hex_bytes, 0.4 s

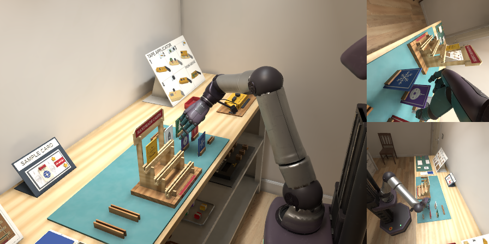R -3 703 1232, -49 84 24, -45 0 -89, 52, tips 15 1 125, 15 93 125, 6 43 74, -10 41 66, -21 39 60. Base. Camera 796, -1 47 88, 100 2 0

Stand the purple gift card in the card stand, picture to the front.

80380083D8008008007508008218008067DF800800800800800800800800800800800800800
